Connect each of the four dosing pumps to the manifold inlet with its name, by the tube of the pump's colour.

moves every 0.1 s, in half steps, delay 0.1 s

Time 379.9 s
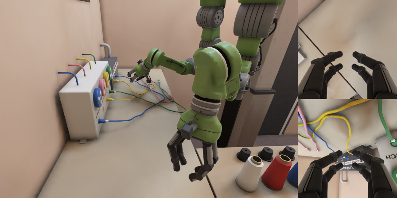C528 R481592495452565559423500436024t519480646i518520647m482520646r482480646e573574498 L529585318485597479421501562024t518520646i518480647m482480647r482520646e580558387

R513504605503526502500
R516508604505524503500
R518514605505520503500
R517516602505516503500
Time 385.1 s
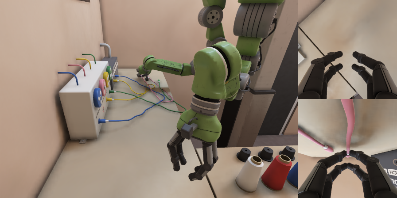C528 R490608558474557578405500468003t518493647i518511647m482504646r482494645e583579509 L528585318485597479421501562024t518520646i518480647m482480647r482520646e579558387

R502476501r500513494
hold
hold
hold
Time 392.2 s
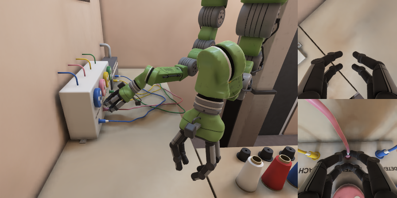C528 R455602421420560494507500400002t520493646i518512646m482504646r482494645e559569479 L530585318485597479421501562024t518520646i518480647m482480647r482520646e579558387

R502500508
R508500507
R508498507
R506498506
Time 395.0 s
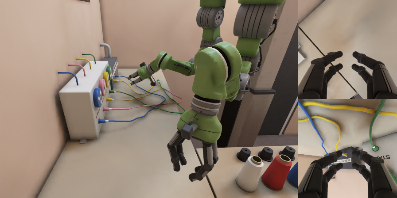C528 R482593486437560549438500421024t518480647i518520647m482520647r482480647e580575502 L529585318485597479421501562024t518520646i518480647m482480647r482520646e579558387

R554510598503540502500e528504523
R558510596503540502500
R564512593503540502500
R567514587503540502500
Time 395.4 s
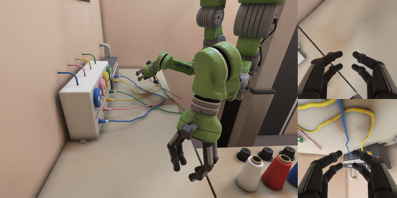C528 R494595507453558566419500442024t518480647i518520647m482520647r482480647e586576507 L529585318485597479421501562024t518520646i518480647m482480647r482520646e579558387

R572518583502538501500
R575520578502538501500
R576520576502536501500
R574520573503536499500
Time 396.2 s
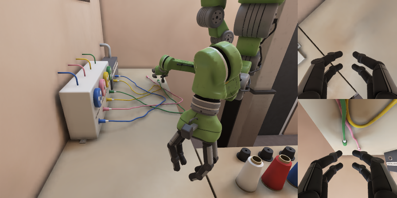C528 R522602536488557581401500485024t518480647i518520647m482520647r482480647e602574514 L529585318485597479421501562024t518520646i518480647m482480647r482520646e579558387

hold
hold
R502500501
hold
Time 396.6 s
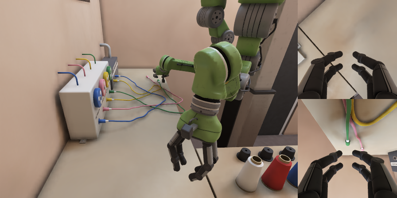C528 R524602538490557582401500488024t518480647i518520647m482520647r482480647e602574514 L529585318485597479421501562024t518520646i518480647m482480647r482520646e579558387

hold
R502500501
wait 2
R499514509497500501500t500501500i500499500m500499500r500501500e504490498
R497530517493500500500t500507498i500491497m500491497r500510497e506492497
R498538515t500503500i500498500m500498500r500503500e506502497 Le500498500
R500538512496500500500t500505498i500494498m500493498r500507498
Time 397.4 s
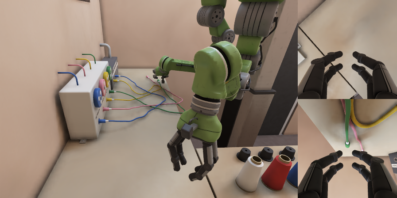C528 R524604539491558581401500488023t518481647i518520646m482520647r482481647e603573514 L529585318485597479421501562024t518520646i518480647m482480647r482520646e580557387

R500532507t500512496i500484494m500484494r500516494
R501524503t500499501i500500501m500501501r500498501
R502512501t500496502
Rt500492503i500509504
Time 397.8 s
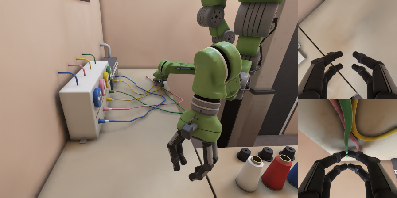C528 R523612541491560579401500489002t518491644i518508643m482507643r482493643e603574513 L529585318485597479421501562024t518520646i518480647m482480647r482520646e580557387

hold
R502500501
Rt500503500i500499500m500498500r500503500
R501500503t500505500i500496500m500495500r500505500
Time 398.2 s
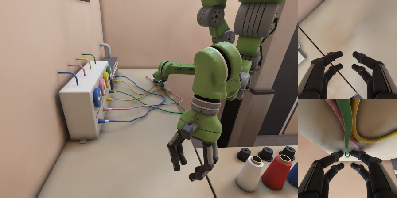C528 R524613541491560579401500489016t518484647i518515646m482516646r482484647e603574513 L529585318485597479421501562024t518520646i518480647m482480647r482520646e580557387

R500500504t500506500
Rt500506500i500495500m500495500r500505500
Rt500506500i500495500m500495500r500505500
R503502502t500501500i500500501m500495500r500505500
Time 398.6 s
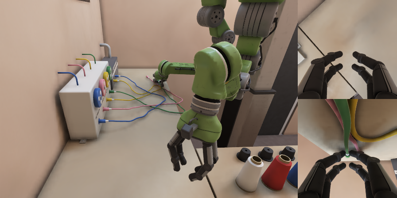C528 R523613541491560579401500489007t518490647i518512647m482511647r482489647e603575513 L529585318485597479421501562024t518520646i518480647m482480647r482520646e580557387

Ri500501500m500495500r500505500
Rt500503499i500497499m500499500r500501500
Rt500512495i500485494m500489494r500512494
Rt500520491i500474487m500478487r500523487
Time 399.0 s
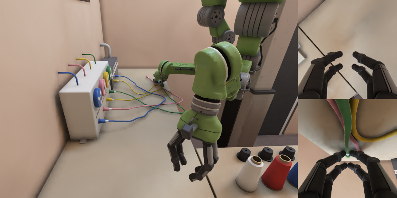C528 R524613541491560579401500489006t518490647i518513647m482507647r482493647e603574513 L529585318485597479421501562024t518520646i518480647m482480647r482520646e580557387

Rt500524487i500466480m500471481r500530481
hold
R502500501
R502492501
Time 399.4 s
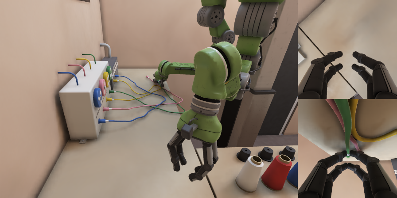C528 R523613541491560579401499489002t518493647i518512647m482505645r482495645e603575513 L529585318485597479421501562024t518520646i518480647m482480647r482520646e580557387

R502482501
R501472503t500517491i500474487m500480489r500520488
R501466503t500511495i500483493m500488495r500512494
R502460501
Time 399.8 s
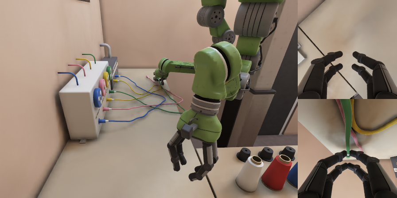C528 R523609541491560579401500488002t518493647i518512647m482505645r482495645e603574513 L529585318485597479421501562024t518520646i518480647m482480647r482520646e580557387

R502460501
R502474501m500487494
hold
hold
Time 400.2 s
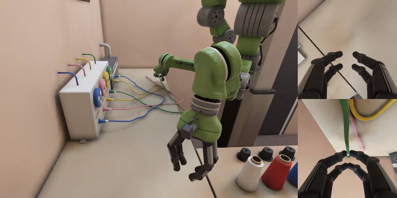C528 R524602541491560579401500488003t518493647i518512647m482506646r482495646e603573513 L529585318485597479421501562024t518520646i518480647m482480647r482520646e580557387

hold
R494476503500496500500
R482454508500492500500
R453458517500482500500
R420474526500472500500
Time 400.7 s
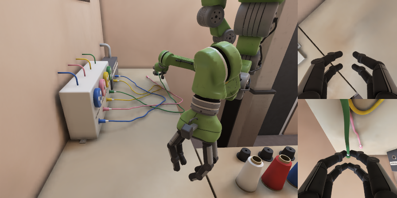C528 R522599541489560579401500486003t518493647i518512647m482506646r482495646e602572513 L529585318485597479421501562024t518520646i518480647m482480647r482520646e580557387

R403488532502466501500t500513494i500481492m500485493r500514493
R399496534502464501500t500515493i500478490m500482491r500517491
R400500532502460501500t500517491i500474487m500479488r500520488
R403500532502460501500t500519489i500472485m500477486r500523486
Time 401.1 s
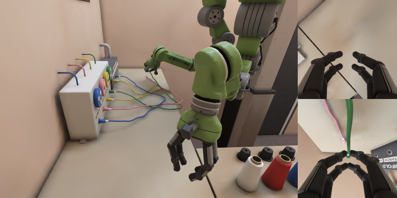C528 R502594547471560575407500464003t518493647i518512647m482506646r482495646e594574510 L528585318485597479421501562024t518520646i518480647m482480647r482520646e580557387

R413500531501460503500t500521488i500469483m500474484r500526484
R423500529499458502500t500523487i500466480m500472482r500528482
R430502529499458502500
R436500527501460503500
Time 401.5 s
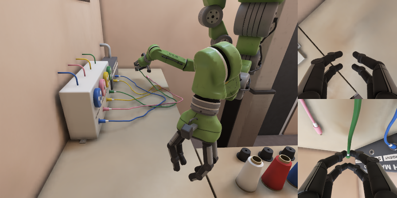C528 R481594554451560563421500439002t518493647i518512647m482505645r482495645e587575509 L528585318485597479421501562024t518520646i518480647m482480647r482520646e580557387

R444500525501460503500
R452500523502460501500
R465502521500460500500
R476502518499460502500
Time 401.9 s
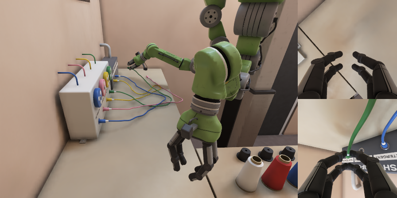C528 R468594559435559547442501419002t518493647i518512647m482505645r482495645e582575511 L528585318485597479421501562024t518520646i518480647m482480647r482520646e580557387

R486502517499460502500
R489500515501460503500
R491504511501460503500t500517491i500474487m500479489r500521488
R490514510500460500500t500511495i500483493m500488495r500512494
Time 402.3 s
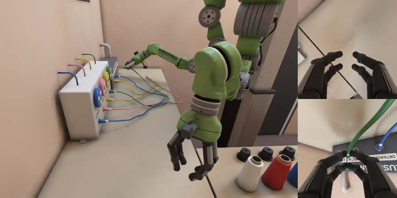C528 R464594561424559528465500406002t518493647i518512647m482505645r482495645e580575513 L529585318485597479421501562024t518520646i518480647m482480647r482520646e580557387

R480522507500462500500m500488494
R472528505500464500500t500513494i500479491m500484492r500516492
R473532503500470500500i500480491m500486493r500514493
R477528500500478500500t500515493i500477489m500483491r500517491
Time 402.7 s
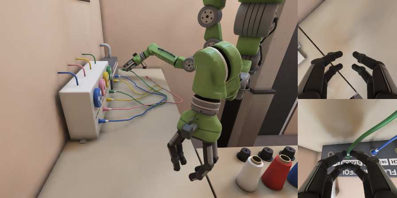C528 R459599562419558503496500400003t518493647i518512647m482506646r482495646e574575519 L529585318485597479421501562024t518520646i518480647m482480647r482520646e580557387

R487516499500488500500t500513493i500480490m500485492r500515492
Rt500512494i500481491m500486493r500514493
Rt500511495i500482492m500487494r500513494
hold
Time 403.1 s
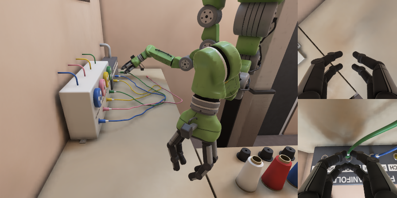C528 R455603562419558495506500400003t518493647i518512647m482506645r482495646e570575522 L528585319485597479421501562024t518520646i518480647m482480647r482520646e580557387

hold
hold
R498500499500496500500
R494498499500492500500
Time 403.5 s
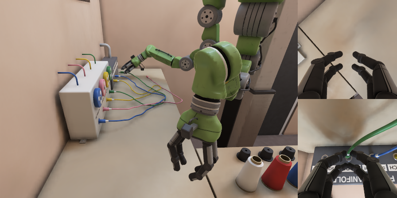C528 R455603562419558495506500400003t518493647i518512647m482506646r482495646e570575522 L529585318485597479421501562024t518520646i518480647m482480647r482520646e580557387

R492498498499490502500
R492496498499490502500
R494498499
R493498500
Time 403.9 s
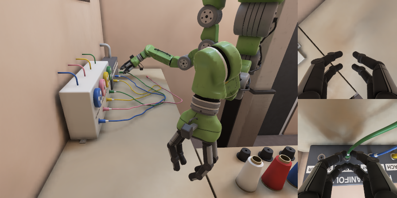C528 R453603561419558489513500401003t518493647i518512647m482506646r482495646e567574524 L528585319485597479421501562024t518520646i518480647m482480647r482520646e580557387

R488498500
R485498498
R482498499
R484498500
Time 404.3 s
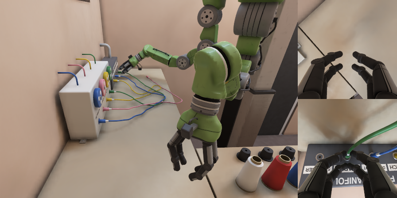C528 R450603561419558489513500401003t518493647i518512647m482506646r482495646e565574525 L529585319485597479421501562024t518520646i518480647m482480647r482520646e580557387

R489496498t500513494i500481492m500486493r500515493
Rt500515493i500477490m500483491r500518491
Rt500517491i500474487m500480489r500521488
Rt500519490i500471485m500477487r500523486
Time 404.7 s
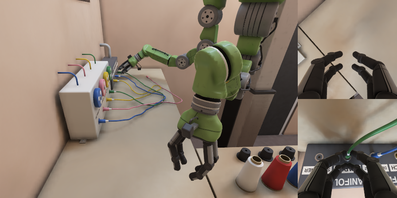C528 R449603561420559489513499401003t519493647i518512647m482506646r482495646e564573526 L529585319485597479421501562024t518520646i518480647m482480647r482520646e580557387

R493496500t499521488i500467481m500473483r500527483
R490494501t499522487i500466480m500472482r500528482
R487492502
R479490500
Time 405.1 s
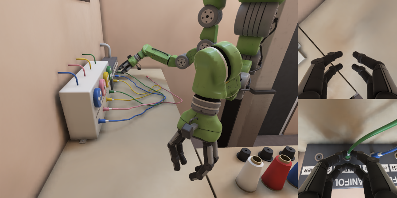C528 R449603561420559489513499401002t519494646i518512647m482505645r482495645e563573526 L529585319485597479421501562024t518520646i518480647m482480647r482520646e580557387

R478494499 L500500500
R472492500
R467494502
R465496501
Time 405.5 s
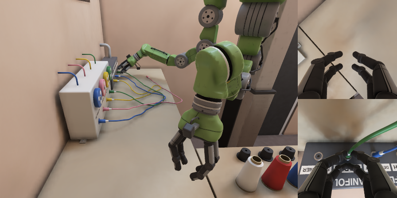C528 R448602561420559489513499401002t519495645i518513647m482505645r482495645e561572527 L529585319485597479421501562024t518520646i518480647m482480647r482520646e580557387

R463500500
R469498498
R471498495
R471496497
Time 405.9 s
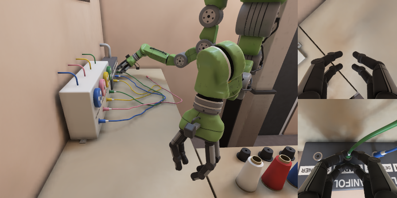C528 R446603561421560489514499401002t519495645i518514646m482505645r482495645e560572528 L530584319484597479421501562024t518520646i518480647m482480647r482520646e580557387

R473496498
R485496498
R497496498
R503496499
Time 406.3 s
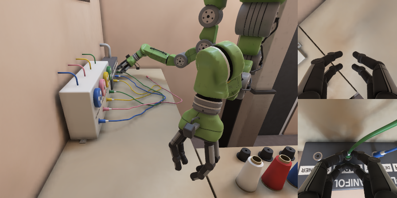C528 R446603561421560489514499401002t519495645i518513646m482505645r482495645e560572527 L529585319485597479421501562024t518520646i518480647m482480647r482520646e580557387

R510496499
R510496499
Rt500519490i500469484m500475485r500525485
Rt500517491i500472486m500478487r500522487
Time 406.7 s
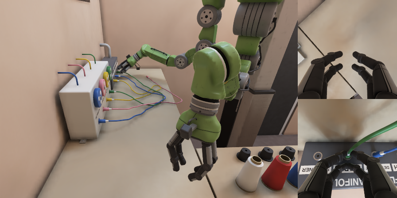C528 R447603561420558489513500401002t519494646i518512647m482505645r482495645e562573526 L528585318485597479421501562024t518520646i518480647m482480647r482520646e579557387

Rt500519490i500470484m500476486r500524486
Rt500522487i500466480m500472482r500528482
hold
hold
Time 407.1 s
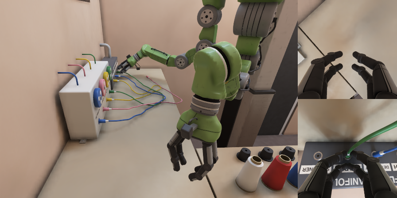C528 R447602561419558489513500401002t519494646i518512647m482505645r482495645e563573526 L528585318485597479421501562024t518520646i518480647m482480647r482520646e580557387

R503500502
R501500503t500517490i500471484m500477486r500523486
R501500503t500503496i500487493m500494495r500506495
Rt500490500i500503499m500510501r500489501
R502496504t500487501i500508500m500514502r500485502
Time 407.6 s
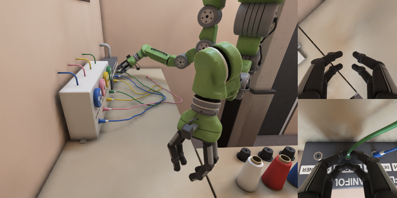C528 R447603561419558489513499401003t519493646i518512647m482505645r482495645e562573526 L529585318485597479421501562024t518520646i518480647m482480647r482520646e580557387

R507488504t500486501i500509500m500513502r500487502
R516472505502502497500t500493501i500507500
R526460503501506494500i500502500
R533464503500516496500t500501500
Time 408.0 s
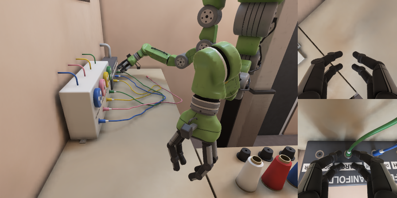C528 R448600562420559490513500401025t519479646i518520646m482518646r482482647e563572526 L528585319485597479421501562024t518520646i518480647m482480647r482520646e580557387

R536476502499528497500r500499500
R535488504500536500500i500499500
R534496506501538503500
R535502504501538503500
